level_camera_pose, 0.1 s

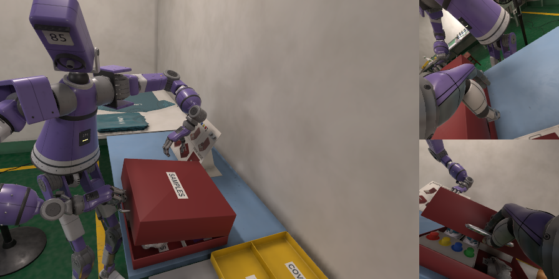R -269 660 768, 53 69 49, 66 -70 28, 6, tips 15 36 125, 24 57 126, 6 57 125, -10 40 66. L -111 637 1138, 0 100 -1, 88 0 48, 67, tips 15 -6 124, 21 -88 125, 4 -87 125, -12 -88 121. Base. Camera 806, 4 44 90, 99 -10 0
R433665442553569549566430528006t500500500i500500500m500500500r500500500 L472659534500600499588500548067t500500500i500500500m500500500r500500500 B500500500

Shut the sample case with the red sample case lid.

R431670441552570549567431528003t501504499 L472659534500600499588500548066
